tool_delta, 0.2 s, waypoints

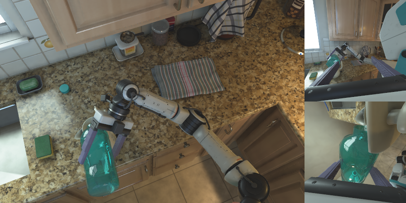R -179 864 204, -41 51 -76, 72 69 8, 98. L 3 718 -94, 10 10 99, 98 -19 -8, 128. Camera 1149, 1 90 44, 100 -1 0

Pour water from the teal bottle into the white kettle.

R499500499500500500494 L500500500
